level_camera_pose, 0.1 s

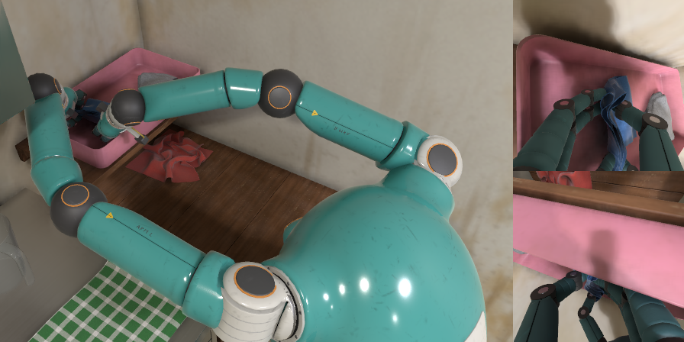R -347 767 967, -45 68 58, -47 37 -80, 1, tips 0 -20 145, 12 -1 145, -12 -2 145. L -433 762 1005, -7 75 66, 53 -53 66, 0, tips 0 20 145, 12 3 145, -12 3 145. Base. Camera 1848, 1 68 73, 100 -2 0
R413692492455568558453537420001t500500500i500500500m500500500 L392691501493575566553447566000t500500500i500500500m500500500 B500500500

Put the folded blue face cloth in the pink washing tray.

R413692492455568558453537420000t500504499i500501499m500500499 L392690501493575566553447566000t500497499i500499499m500498500
